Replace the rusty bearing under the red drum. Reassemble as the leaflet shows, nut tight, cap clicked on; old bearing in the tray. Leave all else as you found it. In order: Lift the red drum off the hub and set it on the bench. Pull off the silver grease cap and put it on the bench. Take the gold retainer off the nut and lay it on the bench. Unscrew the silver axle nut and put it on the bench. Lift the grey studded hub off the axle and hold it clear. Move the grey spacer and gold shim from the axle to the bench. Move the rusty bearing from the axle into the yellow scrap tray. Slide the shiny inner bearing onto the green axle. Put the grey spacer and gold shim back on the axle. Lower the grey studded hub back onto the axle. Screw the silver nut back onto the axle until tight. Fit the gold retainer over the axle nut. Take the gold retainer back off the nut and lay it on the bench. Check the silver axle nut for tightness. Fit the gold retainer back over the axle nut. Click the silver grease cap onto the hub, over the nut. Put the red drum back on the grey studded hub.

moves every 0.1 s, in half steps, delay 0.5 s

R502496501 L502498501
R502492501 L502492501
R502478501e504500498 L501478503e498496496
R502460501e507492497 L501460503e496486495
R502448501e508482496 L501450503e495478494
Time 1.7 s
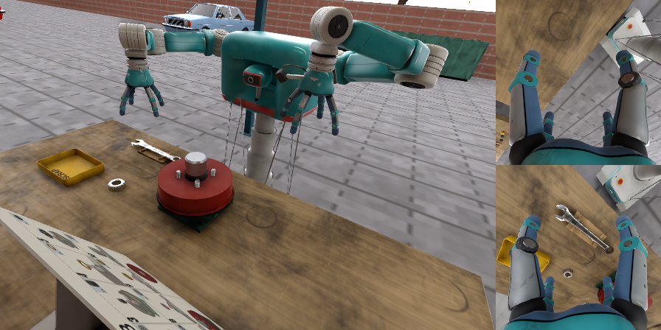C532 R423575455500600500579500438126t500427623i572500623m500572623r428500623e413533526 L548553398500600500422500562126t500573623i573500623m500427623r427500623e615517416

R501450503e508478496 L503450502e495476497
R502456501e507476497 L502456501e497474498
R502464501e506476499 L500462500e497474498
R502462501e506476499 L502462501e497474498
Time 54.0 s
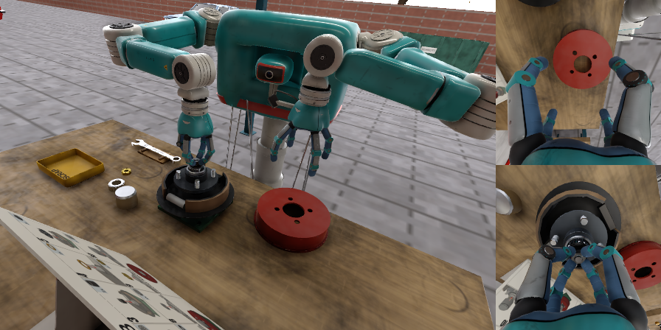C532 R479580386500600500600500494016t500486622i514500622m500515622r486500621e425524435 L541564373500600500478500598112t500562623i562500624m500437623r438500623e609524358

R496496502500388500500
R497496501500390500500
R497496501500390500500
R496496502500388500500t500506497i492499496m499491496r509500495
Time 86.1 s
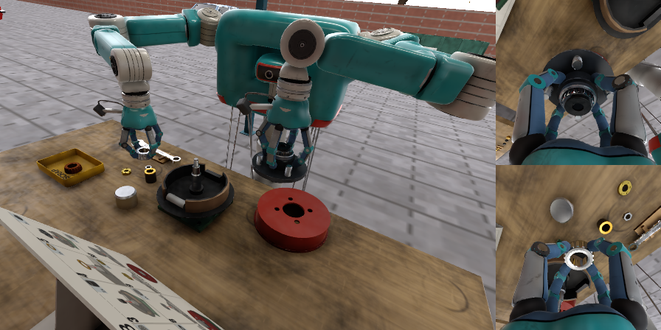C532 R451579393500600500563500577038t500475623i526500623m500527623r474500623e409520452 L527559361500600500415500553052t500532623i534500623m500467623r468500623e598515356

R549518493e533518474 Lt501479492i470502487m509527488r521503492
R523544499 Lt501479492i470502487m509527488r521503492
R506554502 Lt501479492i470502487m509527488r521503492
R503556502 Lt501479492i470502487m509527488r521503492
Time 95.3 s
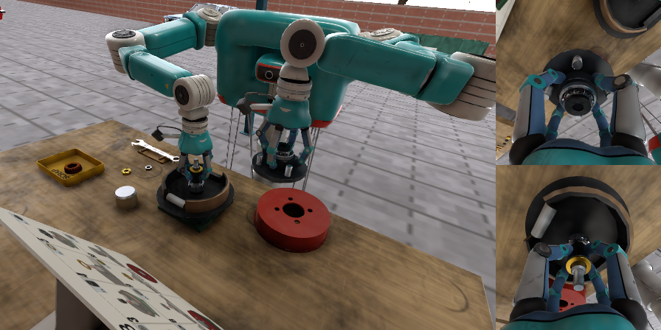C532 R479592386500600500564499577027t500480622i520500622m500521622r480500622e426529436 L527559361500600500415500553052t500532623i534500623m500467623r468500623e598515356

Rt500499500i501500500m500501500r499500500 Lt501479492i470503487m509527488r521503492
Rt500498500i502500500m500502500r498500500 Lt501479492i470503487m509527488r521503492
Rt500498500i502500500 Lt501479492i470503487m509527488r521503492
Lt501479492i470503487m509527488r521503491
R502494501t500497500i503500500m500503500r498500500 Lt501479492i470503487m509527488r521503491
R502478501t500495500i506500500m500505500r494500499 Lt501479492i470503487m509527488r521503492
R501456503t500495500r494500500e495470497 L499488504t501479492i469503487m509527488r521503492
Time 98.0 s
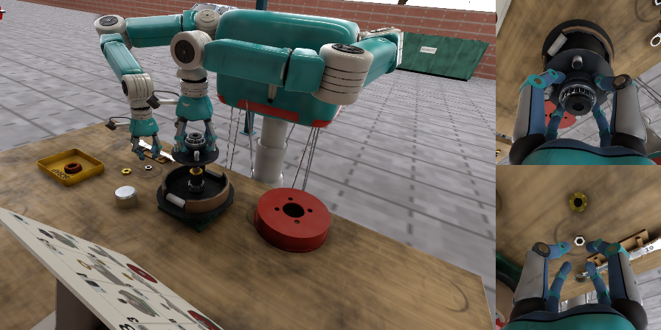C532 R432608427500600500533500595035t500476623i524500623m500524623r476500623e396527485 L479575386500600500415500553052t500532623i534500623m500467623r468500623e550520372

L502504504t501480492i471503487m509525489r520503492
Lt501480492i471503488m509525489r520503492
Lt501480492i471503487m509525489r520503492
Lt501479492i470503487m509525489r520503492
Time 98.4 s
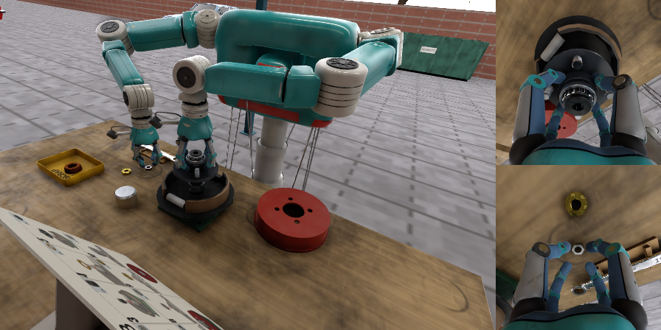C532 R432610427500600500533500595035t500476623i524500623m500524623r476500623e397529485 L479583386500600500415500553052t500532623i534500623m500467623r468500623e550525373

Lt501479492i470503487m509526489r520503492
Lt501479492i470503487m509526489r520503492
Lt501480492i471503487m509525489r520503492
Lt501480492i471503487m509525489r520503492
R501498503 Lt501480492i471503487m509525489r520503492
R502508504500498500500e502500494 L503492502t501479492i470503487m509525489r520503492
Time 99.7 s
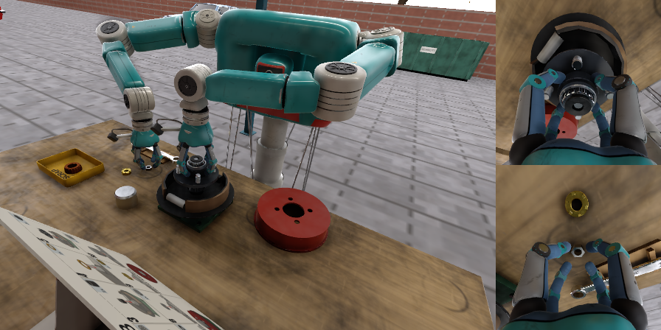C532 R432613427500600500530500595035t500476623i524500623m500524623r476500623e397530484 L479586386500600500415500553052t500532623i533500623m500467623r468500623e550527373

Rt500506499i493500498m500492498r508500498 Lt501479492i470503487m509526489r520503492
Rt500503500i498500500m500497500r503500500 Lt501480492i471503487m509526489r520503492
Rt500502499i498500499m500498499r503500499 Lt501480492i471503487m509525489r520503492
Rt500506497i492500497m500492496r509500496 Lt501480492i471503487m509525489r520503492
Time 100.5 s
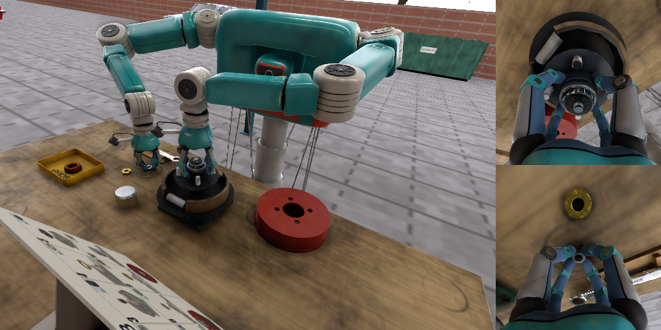C532 R432615427500600500530500595018t500485623i516500623m500516623r485500623e397531483 L479587386500600500415500553052t500532623i534500623m500467623r468500623e550527373

Lt501480492i471503488m509525489r520503492
Lt501480492i472503488m509525489r520503492
Lt501479492i470503487m509525489r520503492
Lt501479492i470503487m509525489r520503492
L502492504t501480492i471503487m509526489r520503492
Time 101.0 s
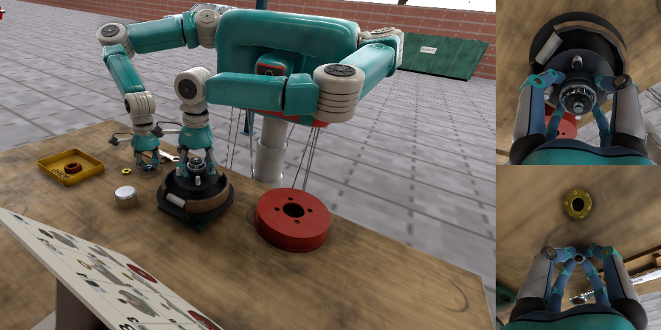C532 R432615427500600500530500595015t500487622i514500622m500515622r486500622e397531483 L479587386500600500415500553052t500533623i534500623m500467623r468500623e550527373

L502498504t501480492i471503488m509525489r520503492
L502506504t501480492i471503488m509525489r520503492
L502508504t501479492i471503487m509525489r520503492
R501488503499496502500 L502512504t500489497i484502495m503513496r511502497
R501470503499492502500 Lt500501500i499500500m500501500r501500500
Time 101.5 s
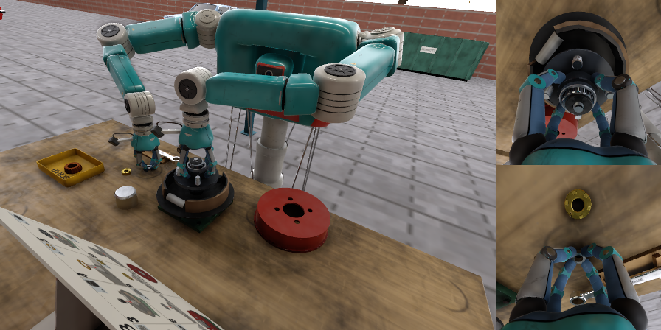C532 R432615427500600500530500595015t500487622i514500622m500515622r486500622e397531483 L479587386500600500415500553052t500532623i534500623m500467623r468500623e550528373

R503442499500484500500 L503490502500502500500t500502500i501500500m500499500r499500500
R506414495501474498500 L502472501500508500500t500503500i502500500m500498500r497500500
R517400485500466500500 L502442501500516500500t500503500i502500500m500497500r496500500
R534402472500464500500 L502412501500522500500t500507500i507500500m500492500r492500500e498462492
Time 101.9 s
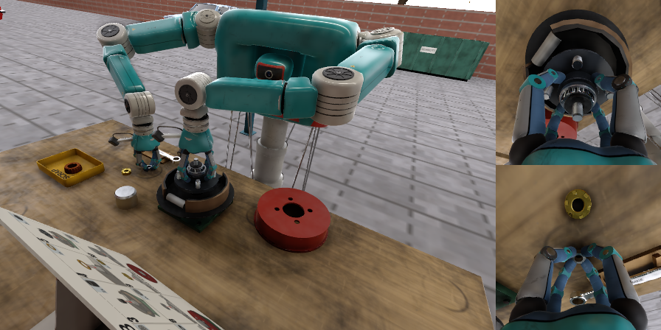C532 R432615427500600500529500596015t500487622i514500622m500515622r486500622e397530483 L479590386500600500415500553052t500532623i534500623m500467623r468500623e550529374

R550416459500464500500 L518404498500528500500t500507500i508500500m500492500r492500500
R565434445500464500500 L548418490500534500500t500514500i515500500m500485500r485500500
R576450436500464500500 L579444484500534500500t500519500i520500500m500480500r480500500
R580458431500466500500 L600470482501532498500t500524500i525500500m500475500r475500500
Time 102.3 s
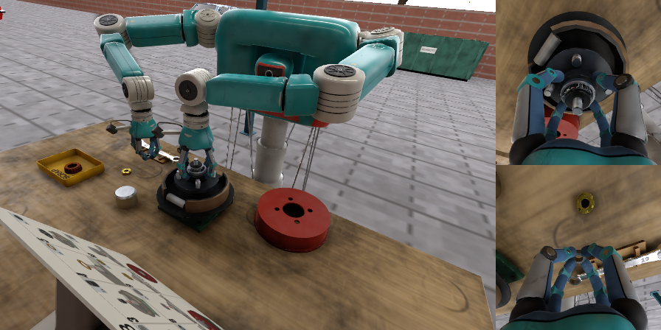C532 R434599426500600500511500599015t500487622i514500622m500515622r486500622e396522483 L479584386500600500419500558058t500536623i537500623m500465623r465500623e550526373

R581462432500468500500 L609486480501530498500t500520500i521500500m500478500r477500500
R580462434500468500500 L611492480501530498500i513500499m500486499r485500499
R578462433500468500500 L611492480500530500500t500507499
R580462431500468500500e565482416 L611490480500530500500
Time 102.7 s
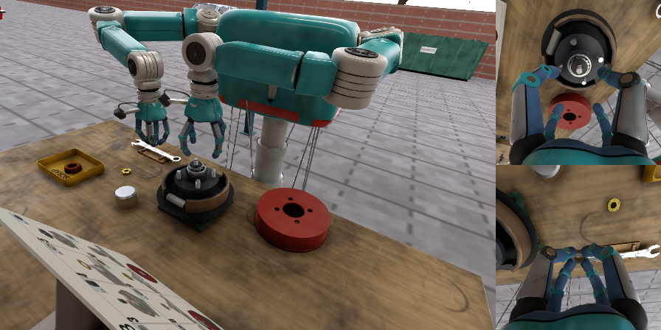C532 R449583413500600500481500598015t500487622i514500622m500515622r486500622e400518469 L491567384499600500437500577096t500555624i555500624m500446624r446500624e559518366

R577466434498468499500 L611490480501530498500t500501500
R573474441498470499500 L610490482501530498500
R554492457498480499500 L593490485501524498500
R525516481499490502500 L568494489500518500500
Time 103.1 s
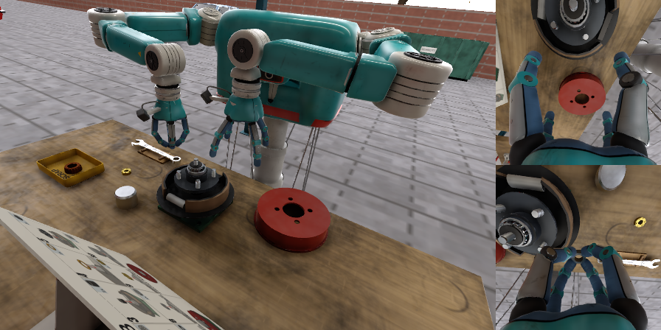C532 R464577400500600500460500592015t500487622i514500622m500515622r486500622e411517449 L512565379499600500453500588126t500572624i572500623m500428623r428500623e581517358

R504522498 L539496493500510500500
R499512502 L516496499499504497500
hold
L501498503500500500500
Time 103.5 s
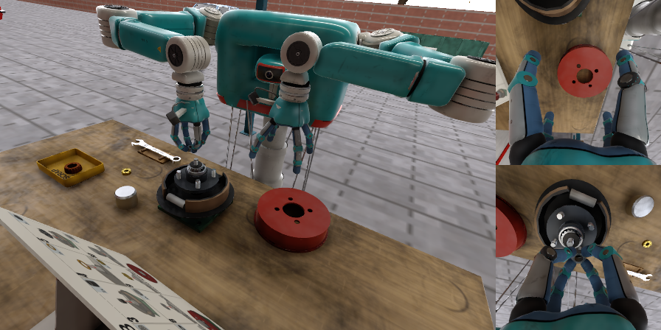C532 R480573386500600500442500581015t500487622i514500622m500515622r486500622e424515435 L537564375499600500474500597126t500573623i572500623m500428623r427500623e605516356

hold
hold
L500496500
hold
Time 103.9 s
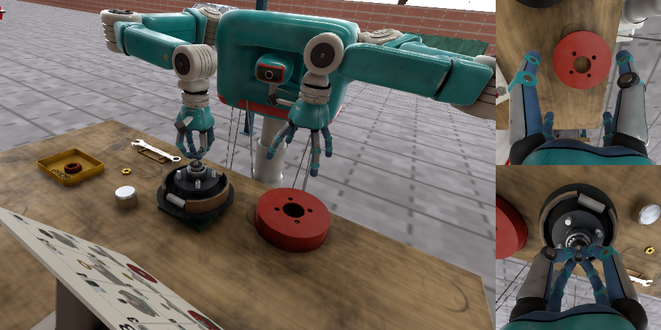C532 R479575386500600500441500581015t500487622i514500622m500515622r486500622e425517434 L540564374500600500478500598126t500573623i572500623m500428623r427500623e610515357

R499500502
hold
hold
hold
R502502501
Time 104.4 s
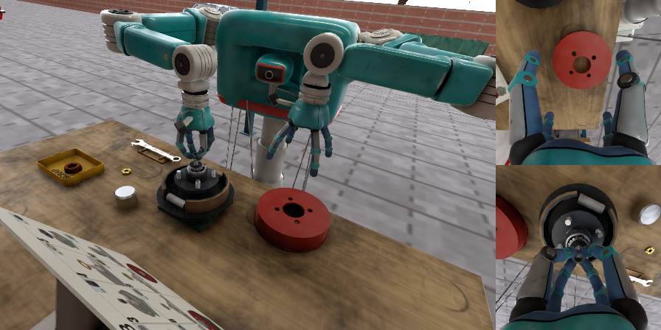C532 R479575386500600500441500581015t500487622i514500622m500515622r486500622e425517434 L540564374500600500478500597126t500573623i572500623m500428623r427500623e610515357

R502508501
R502510501
R502508501
R502504501
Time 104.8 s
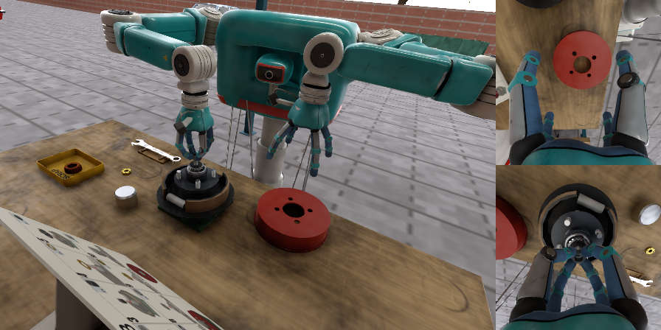C532 R479576386500600500441500581015t500487622i514500622m500515622r486500622e425517434 L540564374500600500478500597126t500573623i572500623m500428623r427500623e610515357

hold
hold
R499502502
R498506503500508500500
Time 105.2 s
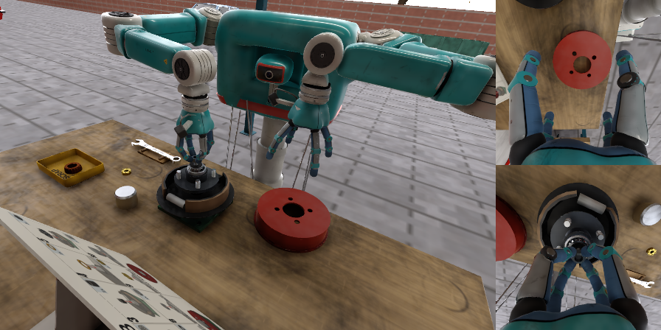C532 R479578386500600500441500581015t500487622i514500622m500515622r486500622e425518434 L540564374500600500478500597126t500573623i572500623m500428623r427500623e610515357

R498504503500546500500
R499500502500586500500
R499500502500606500500
R499500502500610500500e499504502
R499500502500610500500
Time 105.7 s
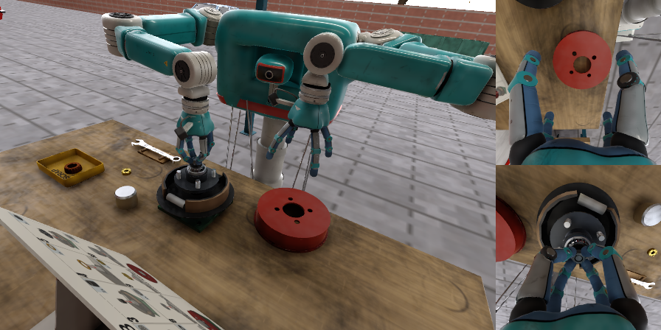C532 R479579386500600500442500581015t500486622i514500622m500515622r486500622e425519434 L540564374500600500478500597126t500573623i572500623m500428623r427500623e610515357

R499500502500612500500
R501500503500610500500
R501500503502610501500
R501500503502610501500
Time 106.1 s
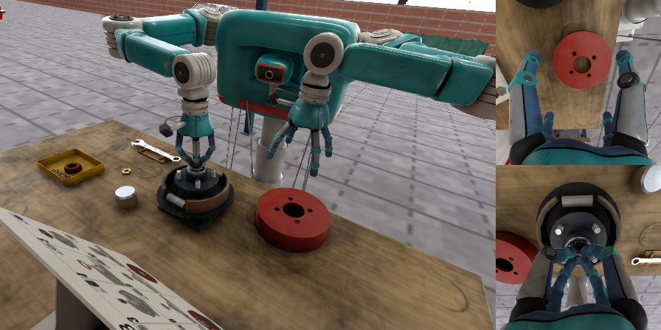C532 R479579386500600500500500600015t500487622i514500622m500515622r486500622e425520435 L540563374500600500478500597126t500573623i572500623m500428623r427500623e610515357

R501500503500610500500e499504502
R501500503500610500500
R501500503500610500500
R501500503502610501500
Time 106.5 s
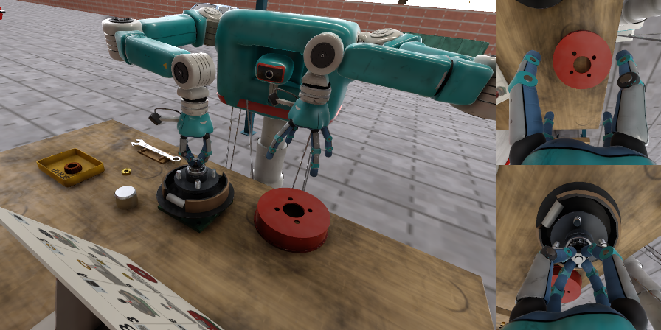C532 R479580386500600500579500561015t500487622i514500622m500515622r486500622e425522435 L540564374500600500478500597126t500573623i572500623m500428623r427500623e610515357

R502500501500610500500
R502500501500610500500
R502500501500610500500i486501492m501486493r514501492
R502500501500610500500e503508499
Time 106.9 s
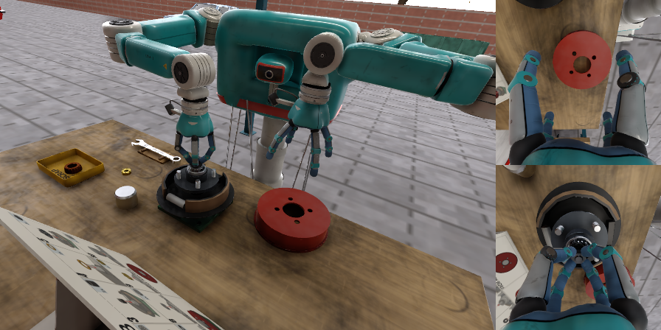C532 R479580386500600500599500484015t500487622i514500622m500515622r486500622e425523435 L540564374500600500478500597126t500573623i572500623m500428623r427500623e610515357

R502500501500608500500
R500500500500608500500
R500498500500610500500
R500498500500610500500
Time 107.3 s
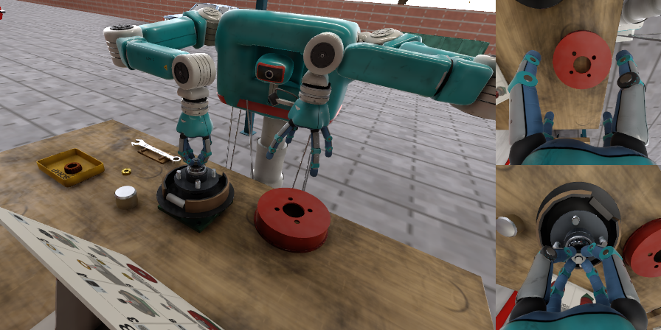C532 R479580386500600500556500417015t500486622i514500622m500515622r486500622e426526435 L540563374500600500478500597126t500573623i572500623m500428623r427500623e610515357

R500500500500610500500
R500500500499610502500e501512503
R500498500499610502500
R500498500500610500500
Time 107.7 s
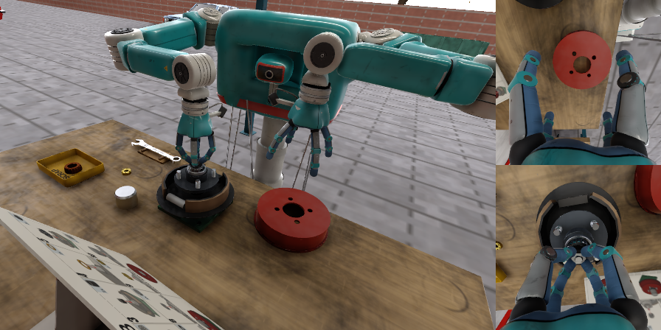C532 R479580386500600500488500401015t500486622i514500622m500515622r486500622e426529436 L540563374500600500478500597126t500573623i572500623m500428623r427500623e610515357

R499498502500610500500t500508496i489501495m501489495r511501495
R499498502499608502500t500503499i496500499m500496499r504500499
R499498502499594502500t500499500i501500500m500501500r499500500
R499500502500520500500t500498500i502500500m500502500r498500500e499500502
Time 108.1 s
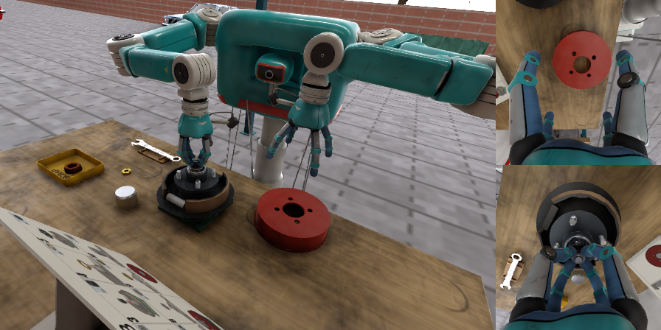C532 R479580386500600500420500441015t500486622i514500622m500515622r486500622e427532436 L540564374500600500478500597126t500573623i572500623m500428623r427500623e610515357

R501500503500438500500t500497499i503500499m500503499r497500499
R502498501500396500500t500496500i504500500m500504500r496500500
R502496501500388500500t500493500i508500500m500507500r493500500
R499496502500390500500i507500501m500506501
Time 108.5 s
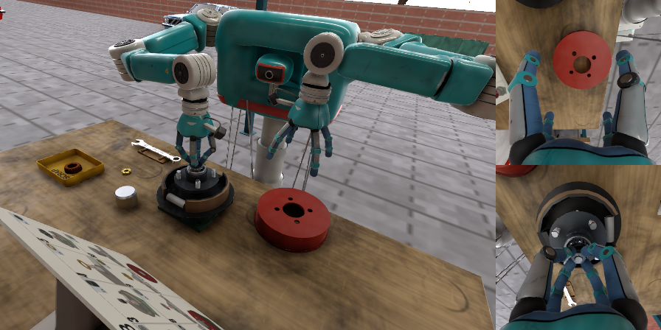C532 R479580386500600500401500516016t500486623i515500622m500515623r485500623e428536437 L540563374500600500478500597126t500573623i572500623m500428623r427500623e610515357

R501496503501390498500i504500501
R502498501501390498500
R502498501500390500500e498482496
R502496501500390500500m500501500
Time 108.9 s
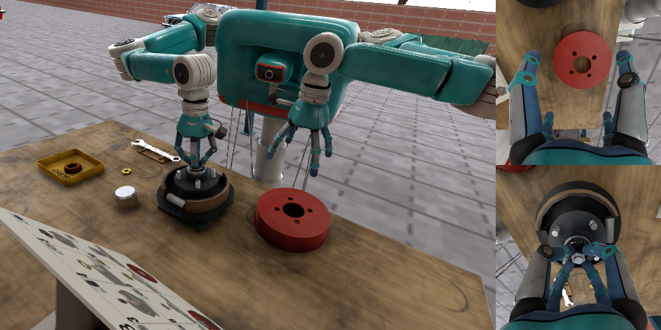C532 R479580386500600500404500473024t500481623i519500622m500519622r482500623e427533436 L540564374500600500478500597126t500573623i572500623m500428623r427500623e610515357

R502496501500388500500
R499498502500388500500
R499498502500390500500
R501496503500390500500
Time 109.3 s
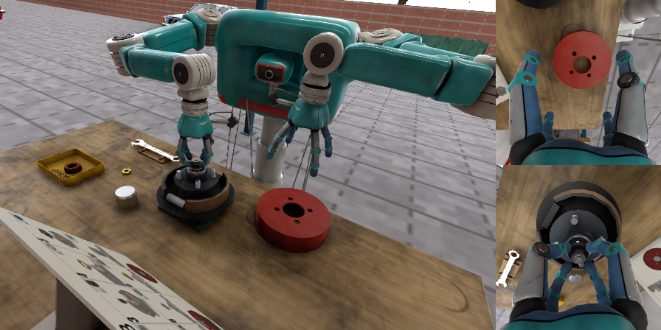C532 R479580386500600500454500411033t500476623i524500623m500523623r476500623e426529436 L540564374500600500478500597126t500573623i572500623m500428623r427500623e610515357

R502496501500390500500
R502498501500390500500e499484497
R502498501500390500500
R501496503500390500500
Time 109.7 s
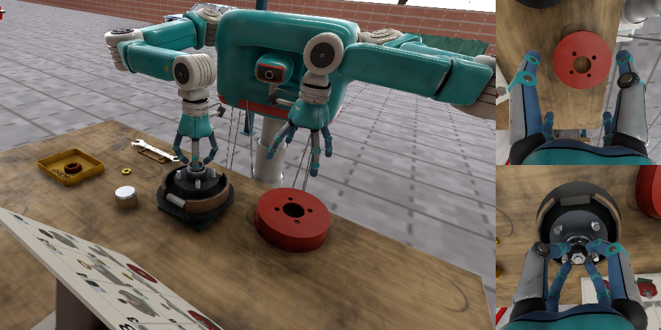C532 R479580386500600500544500410034t500476623i524500623m500524623r476500623e426527435 L540563374500600500478500597126t500573623i572500623m500428623r427500623e610515357

R501498503500390500500
R500496500500390500500
R500496500500388500500
R501498503500388500500
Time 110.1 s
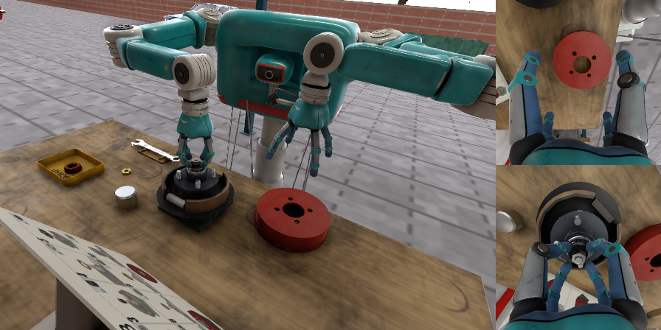C532 R479580386500600500592500461034t500476623i524500623m500524623r476500623e425524435 L540563374500600500478500597126t500573623i572500623m500428623r427500623e610515357

R501498503500390500500
R502498501500390500500
R500496500500390500500e502488497
R502496501500390500500
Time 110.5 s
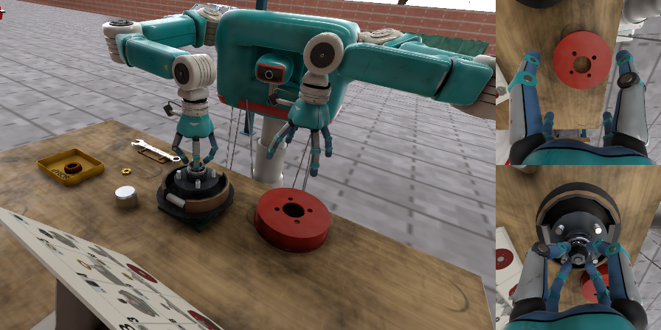C532 R479580386500600500591500541034t500476623i524500623m500524623r476500623e425522435 L540564374500600500478500597126t500573623i572500623m500428623r427500623e610515357

R499496502500390500500t500503500i496500500m500496500r503500500
R501498503500388500500t500511500i488500500m500489500r511500500
R501498503500396500500t500509500i491500500m500491500r509500500
R502498501500436500500t500503499i494500498m500494498r506500498
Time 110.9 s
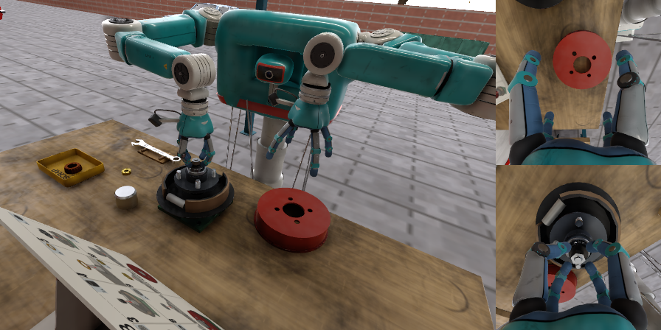C532 R479580386500600500522500598034t500476623i524500623m500524623r476500623e425521435 L540563374500600500478500597126t500573623i572500623m500428623r427500623e610515357

R502498501500478500500t500506496i489500494m500489494r511500494
R501498503500496500500t500509495i486500493m500487493r514500493
Rt500506497i490500495m500491496r511500495
Rr510500496
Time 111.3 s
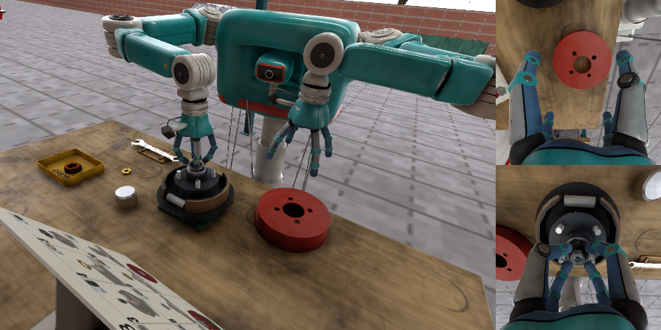C532 R479580386500600500445500583019t500484623i517500624m500517623r483500623e425519435 L540564374500600500478500597126t500573623i572500623m500428623r427500623e610515357

hold
R502496501500508500500
R502496501500546500500
R502496501500588500500e500500500
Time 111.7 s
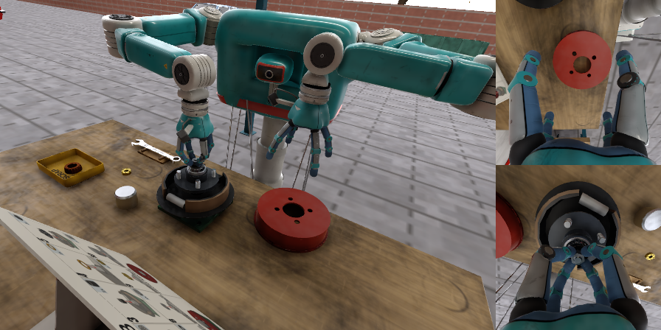C532 R479580386500600500437500577015t500485622i515500622m500514622r485500622e425519434 L540564374500600500478500597126t500573623i572500623m500428623r427500623e610515357

R502496501500606500500
R500496500499610502500
R500496500499610502500
R500496500499610502500t500506498i489500495m500491496r511500495
R500496500500612500500t500507497i488500494m500489494r513500493e500502500
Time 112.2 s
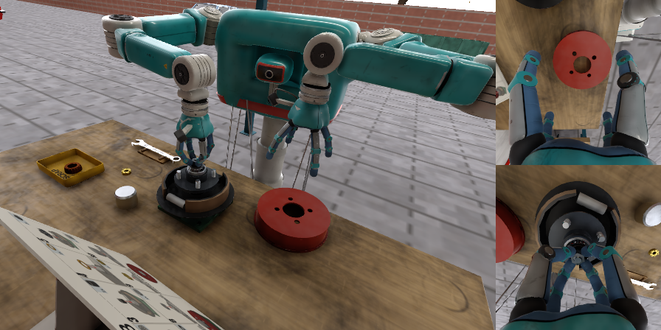C532 R479580386500600500466500594015t500485622i515500622m500514622r485500622e425520434 L540564374500600500478500597126t500573623i572500623m500428623r427500623e610515357

R500496500500612500500t500508496i486500493m500487493r514500492
R499496502499610502500i485500492m500486493r515500492
R499496502499610502500
R500496500500612500500
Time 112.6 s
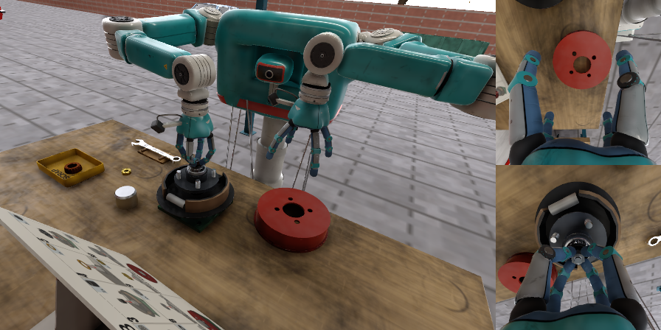C532 R479580386500600500535500594015t500485622i515500622m500514622r485500622e425521435 L540563374500600500478500597126t500573623i572500623m500428623r427500623e610515357

R499494502500612500500 L501498503
R499494502499610502500
R500496500499610502500e499502502
R499496502500610500500
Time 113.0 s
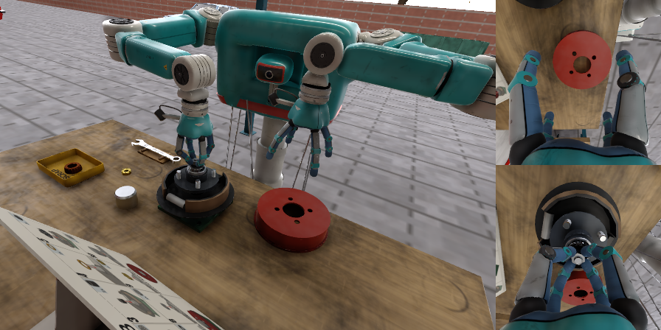C532 R479580386500600500593500538015t500486622i514500622m500514622r485500622e425523435 L540564374500600500478500597126t500573623i572500623m500428623r427500623e610515357

R499494502500612500500
R499494502500612500500
R499494502500610500500
R499494502500610500500
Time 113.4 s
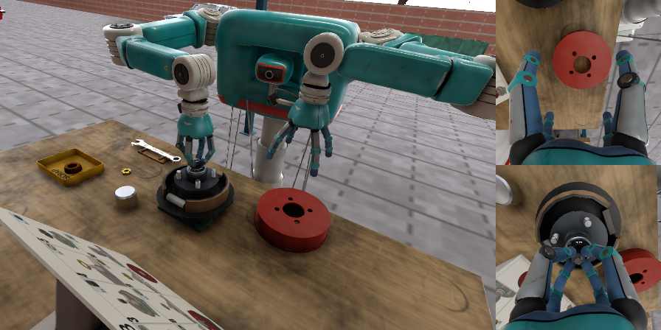C532 R479580386500600500586500449015t500486622i514500622m500514622r485500622e425525435 L540564374500600500478500597126t500573623i572500623m500428623r427500623e610515357

R499494502499610502500
R499494502499612502500
R499494502500612500500e502508501
R501494503500610500500
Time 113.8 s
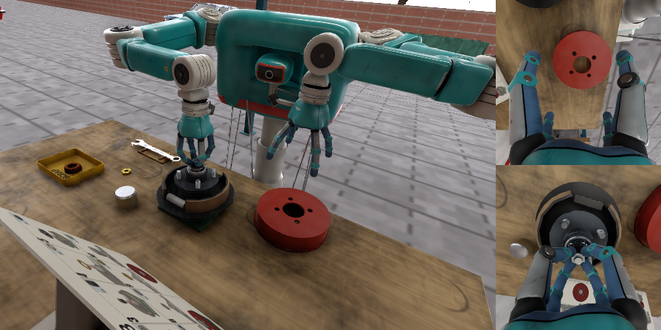C532 R479580386500600500530500405015t500486622i514500622m500514622r485500622e426527436 L540564374500600500478500597126t500573623i572500623m500428623r427500623e610515357

R501494503500610500500
R501494503500610500500
R501494503500610500500t500506497i489500495m500490495r511500495
R501494503500610500500t500502499i496500498m500496498r504500498e504512501
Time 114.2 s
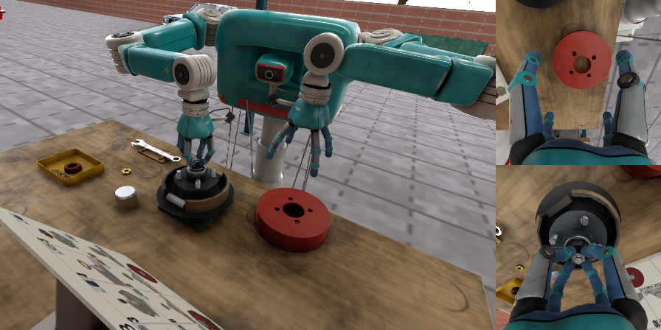C532 R479580386500600500442500419015t500486622i514500622m500514622r485500622e426530436 L540564374500600500478500597126t500573623i572500623m500428623r427500623e610515357

R501494503500596500500t500499500i501500500m500501500r499500500
R501494503500520500500t500498500i502500500m500502500r498500500
R503496502500438500500t500497500i503500500m500503500r497500500
R502498501499398502500t500496500i504500500m500504500r496500500
